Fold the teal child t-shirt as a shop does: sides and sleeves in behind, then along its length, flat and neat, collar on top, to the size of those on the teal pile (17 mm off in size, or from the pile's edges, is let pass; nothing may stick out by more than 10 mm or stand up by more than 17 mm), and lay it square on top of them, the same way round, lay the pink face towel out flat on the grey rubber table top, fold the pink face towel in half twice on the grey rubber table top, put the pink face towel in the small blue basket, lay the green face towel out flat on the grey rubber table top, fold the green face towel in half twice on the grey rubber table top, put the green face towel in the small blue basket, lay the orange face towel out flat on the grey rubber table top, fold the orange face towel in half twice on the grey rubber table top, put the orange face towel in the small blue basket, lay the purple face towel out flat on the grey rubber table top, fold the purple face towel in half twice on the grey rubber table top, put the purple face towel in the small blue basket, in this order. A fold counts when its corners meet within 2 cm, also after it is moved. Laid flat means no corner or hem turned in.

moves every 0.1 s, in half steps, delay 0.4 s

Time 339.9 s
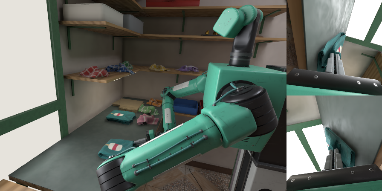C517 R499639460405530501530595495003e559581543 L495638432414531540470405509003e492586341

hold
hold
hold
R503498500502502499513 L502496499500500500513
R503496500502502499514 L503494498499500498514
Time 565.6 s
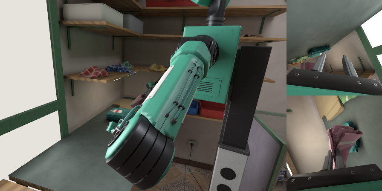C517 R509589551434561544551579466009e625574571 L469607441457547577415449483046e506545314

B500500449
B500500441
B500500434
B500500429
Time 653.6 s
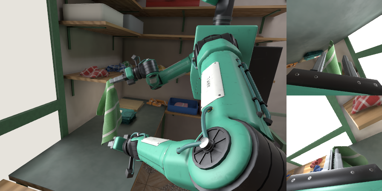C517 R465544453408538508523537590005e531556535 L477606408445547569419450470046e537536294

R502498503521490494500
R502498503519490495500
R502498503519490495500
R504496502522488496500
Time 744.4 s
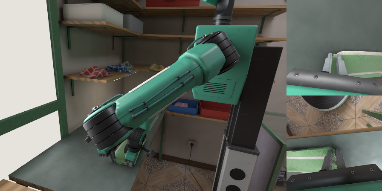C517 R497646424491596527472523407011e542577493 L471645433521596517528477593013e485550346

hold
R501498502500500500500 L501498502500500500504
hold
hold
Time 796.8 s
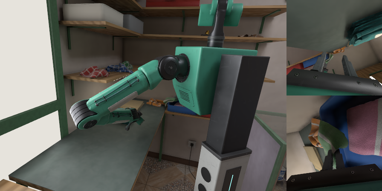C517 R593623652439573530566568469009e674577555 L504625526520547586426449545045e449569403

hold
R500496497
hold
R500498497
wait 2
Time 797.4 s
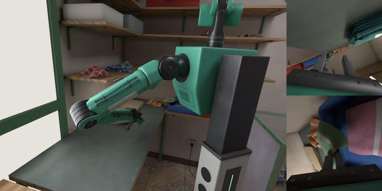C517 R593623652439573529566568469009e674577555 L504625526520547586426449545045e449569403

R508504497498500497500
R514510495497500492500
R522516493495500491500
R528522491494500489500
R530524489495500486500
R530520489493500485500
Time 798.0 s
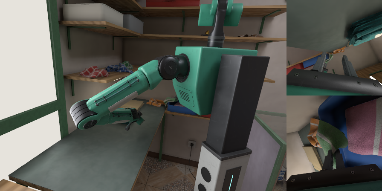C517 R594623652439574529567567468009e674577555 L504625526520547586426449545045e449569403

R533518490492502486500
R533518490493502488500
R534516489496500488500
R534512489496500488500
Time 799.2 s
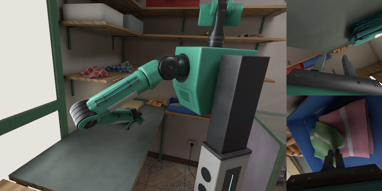C517 R613635646459589520580546462009e681574554 L504625526520547586426449545045e449569403

hold
R496486501504500505500
R490474503506502511500
R484460505509504515500e517498492
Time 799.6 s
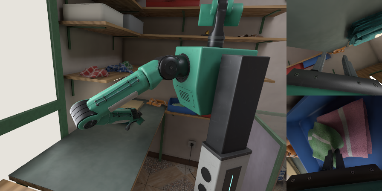C517 R617636645460590519581544461009e684574553 L504625526520547586426449545045e449569403

R481452508512506521500e520500490
R479448506514508525500
R479448506514510525500
R479446506516512523500
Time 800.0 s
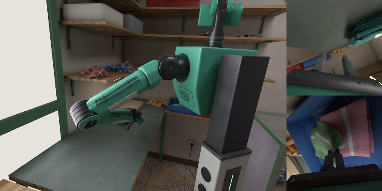C517 R616633645457588521579548461008e685574552 L504625526520547586426449545045e449569403

R478446504516512523500
R478446502516514523500
R482448499516514523500
R484450495517514522500
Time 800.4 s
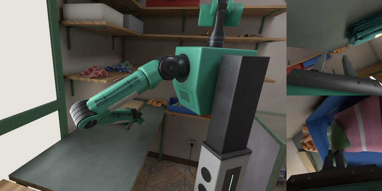C517 R611623647445577532568563462008e690575550 L504625526520547586426449545045e449569403

R484450492517514522500
R485454484514516517504
R485456474510520513500
R481456449507522509500
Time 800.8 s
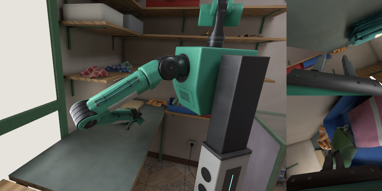C517 R607611648437563546552578464008e694577545 L504625526520547586426449545045e449569403

R477460424505524506500e496550450
R474468411502526503500e477564442
R473474410501526502500e466566443
R471484414499522498500
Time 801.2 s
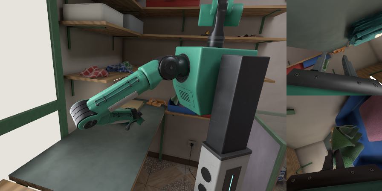C517 R604601645437550559537587467008e697581540 L504625526520547586426449545045e449569403

R470492417492518496500
R469496418488516494500
R466498417488516494500
R462500415489516493500
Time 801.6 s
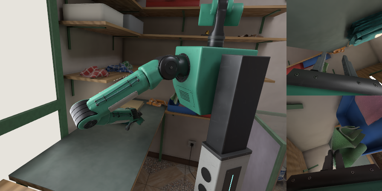C517 R599595629446547570529588463008e694593528 L504625526520547586426449545045e449568403

R462498415489516493500e434538480
R460498417488516494500
R459502418488516494500
R459504421488516494500
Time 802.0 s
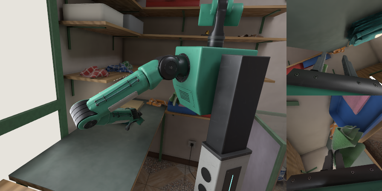C517 R592593611457552574526585455008e685601522 L504625526520547586426449545045e449569403

R457504422484516495500
R454506422484516495500
R453508423484516495500
R451510424485516497500
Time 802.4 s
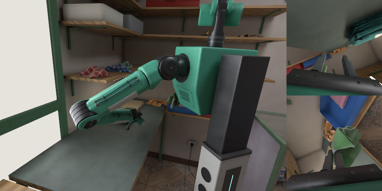C517 R583593591471561574523579444008e671609518 L504625526520547586426449545045e449569403

R452510428485514497500
R461510444488512497500
R473506462490508497500
R490504480494504499500
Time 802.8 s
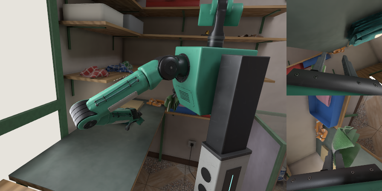C517 R572594574482570569518571433008e653613514 L504625526520547586426449545045e449569403

R499500493
hold
hold
R502498499
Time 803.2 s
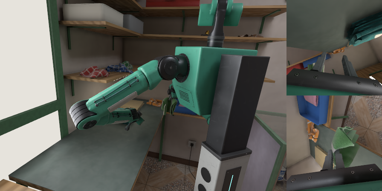C517 R563596562490576564514565425008e639614510 L504625526520547586426450545045e449569403

hold
hold
R504500499
hold
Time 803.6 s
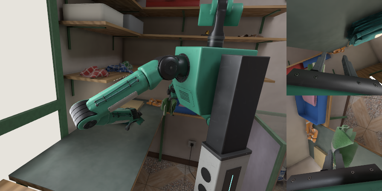C517 R563596561490577563513564424008e638614509 L504625526520547586426449545045e449569403

hold
hold
hold
R502500499 L503496498
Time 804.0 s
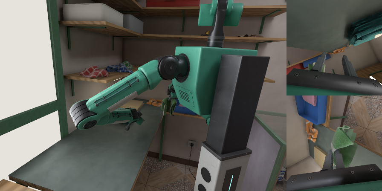C517 R563596561490577563513564424008e638614509 L504625526520547586426450545045e449569403

Re503496490 L503490498e500492500
Re507488487 L502482499e501484502
Re515480486 L502474499e501476502
R504500499e519474488 L502468499e500470503
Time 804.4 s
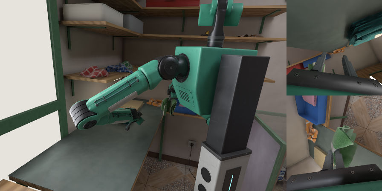C517 R563597561490577563513564424008e638614509 L504625526520547586426450545045e449569403

Re519472485 L503464500e500466503
Re519468485 L503462500e501464502
Re519466485 L503460498e500462500
Re517468486 L503462498e500462500
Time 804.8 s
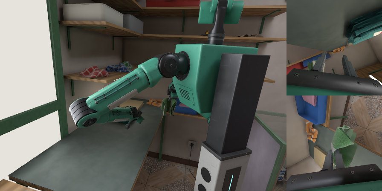C517 R563597561490577563513564424008e640612507 L504622526520547586426450545045e449565403

Re514470489 L502466499e498468501
Re511474491 L502470499e498472501
R502496499e509480493 L502476499e500478500
Re505486496 L502482499e500486500
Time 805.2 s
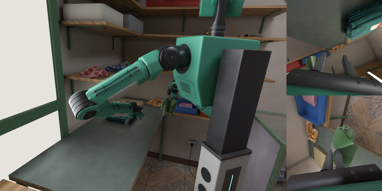C517 R563597561490577563513564424008e644605504 L504614526520547586426450545045e449557403

Le500494503
L504496499
hold
hold
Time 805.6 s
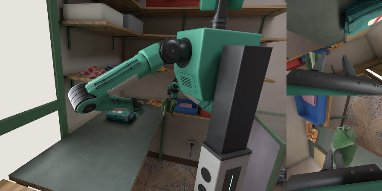C517 R563597561490577563513564424008e647599502 L504608526520547586426449545045e449551403

hold
hold
B500500503
L502498499 B500500510
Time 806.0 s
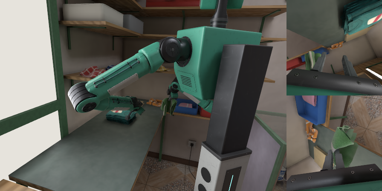C517 R563597561490577563513564424008e647598502 L504607526520547586426450545045e449550403

B499499520
B498499531
R503498498 B498499540
B498498549
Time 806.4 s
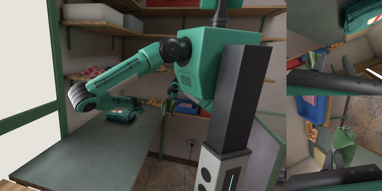C517 R563597561490577563513564424008e647598502 L504607526520547586426449545045e449550403

B498498557
B498498564
B498498569
B497497574
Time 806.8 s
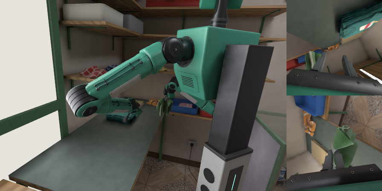C517 R555597558485577562519564426008e642598506 L498607519513547587423450539045e453550389

B497497577
B497498579
B497498579
B497497578
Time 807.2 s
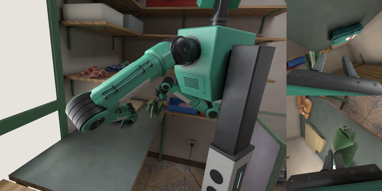C517 R532597547473577558534564431008e629598513 L485607496495547588417450523045e466550363

B497497576
B497498573
B497498567
B497498561
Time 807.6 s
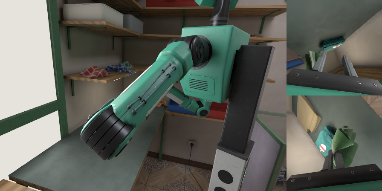C517 R510597527460577550549564441008e612598518 L476607467474547584414450502045e490550333

B498498554
B499499545
B499499536
B499499527
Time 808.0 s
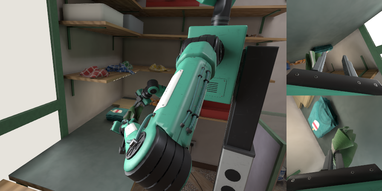C517 R494597506450577540561564453008e596598519 L474607440456547577415450483045e517550312

B499499517
hold
hold
hold
